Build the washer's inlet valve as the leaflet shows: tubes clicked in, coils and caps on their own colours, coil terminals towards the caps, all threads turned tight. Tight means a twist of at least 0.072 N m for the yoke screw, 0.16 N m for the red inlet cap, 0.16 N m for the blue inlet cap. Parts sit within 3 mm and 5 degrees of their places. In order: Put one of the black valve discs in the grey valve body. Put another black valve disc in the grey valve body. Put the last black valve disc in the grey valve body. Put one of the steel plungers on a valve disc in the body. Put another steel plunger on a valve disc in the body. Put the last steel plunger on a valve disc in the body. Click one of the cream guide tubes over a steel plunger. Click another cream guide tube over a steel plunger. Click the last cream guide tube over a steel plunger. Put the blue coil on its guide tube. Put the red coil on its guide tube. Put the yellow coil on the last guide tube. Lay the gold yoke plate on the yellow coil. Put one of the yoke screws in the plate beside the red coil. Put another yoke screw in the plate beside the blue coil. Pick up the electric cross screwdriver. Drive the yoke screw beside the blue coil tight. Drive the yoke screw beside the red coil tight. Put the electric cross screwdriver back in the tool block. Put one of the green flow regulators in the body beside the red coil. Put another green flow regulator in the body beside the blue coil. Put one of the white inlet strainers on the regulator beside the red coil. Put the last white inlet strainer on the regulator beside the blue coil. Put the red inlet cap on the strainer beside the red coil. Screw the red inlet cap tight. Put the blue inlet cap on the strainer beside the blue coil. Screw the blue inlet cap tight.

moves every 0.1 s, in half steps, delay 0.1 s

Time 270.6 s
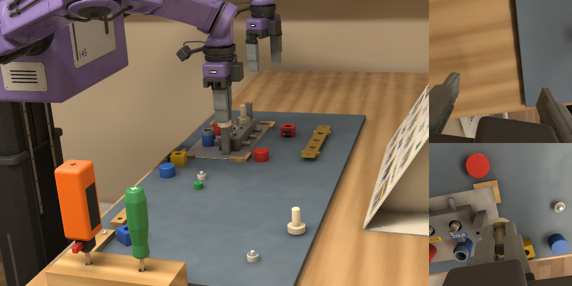C520 R500616605500600500468500405013e450535543 L528613697500600500437500422094e473561760

R532496641e562506615
R528510624e551514603
R524518605e541520589
R517526570e527522562
R509528541e517520537
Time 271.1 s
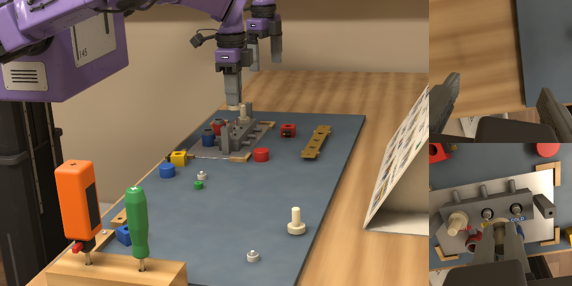C520 R505617629500600499468499405013e460537563 L528613697500600500437500422094e473561760

hold
R501512506
hold
hold
hold
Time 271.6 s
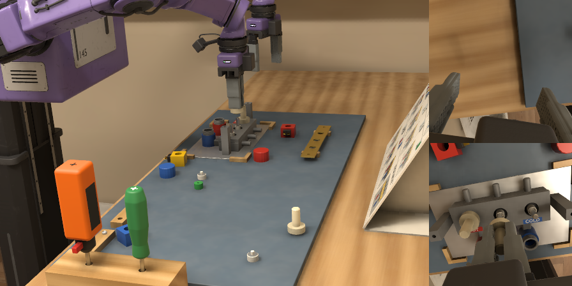C520 R506620631500600500468500405013e461539565 L528613697500600500437500422094e473561760

R500506500
R498512499
R498520499
R498526499
R500534500
R500538500
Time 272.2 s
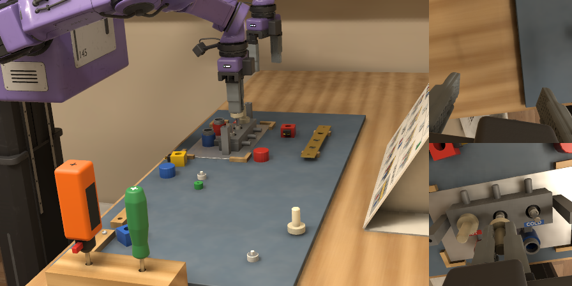C520 R506624631500600500468500405013e462540565 L528613697500600500437500422094e473561760

R500538500e508526503
R500530500
R500520500
hold
hold
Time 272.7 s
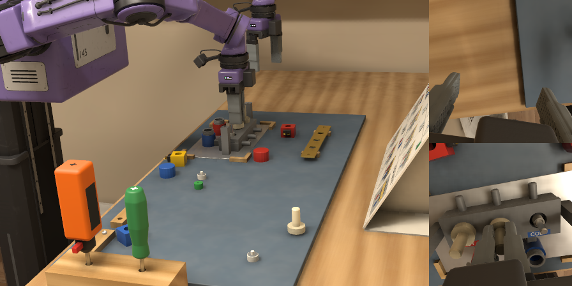C520 R506630631500600500468500405013e463544565 L528613697500600500437500422094e473561760

hold
hold
R500506500
R500512500
R500520500
R500522500
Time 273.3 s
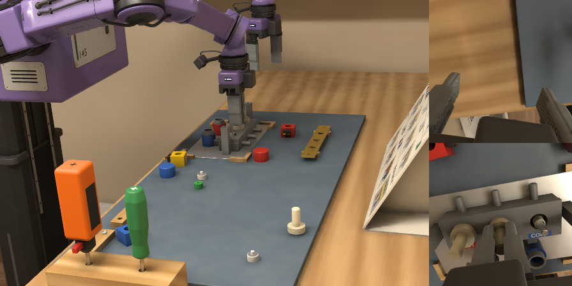C520 R506630631501600500468500405013e463544566 L528613697500600500437500422094e473561760

R500516500
R499508502
R499502502
R499496502
hold
